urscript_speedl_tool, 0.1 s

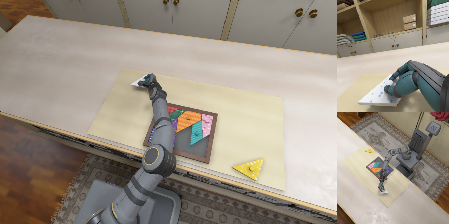R -185 684 575, -74 55 39, 46 0 89, 5, tips 13 27 104, 13 52 105, 6 37 56. Base. Camera 1642, -6 88 48, 100 7 0

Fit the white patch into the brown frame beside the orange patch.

speedl(in_tool([-0.023, -0.046, -0.075, -0.45, -0.02, 0.34]), a=5)
rq_move(255)
set_thumb([0.000, 0.000, 0.000])
set_index([0.000, 0.000, 0.000])
set_middle([0.000, 0.001, -0.015])
set_base([0.000, 0.000, 0.00])
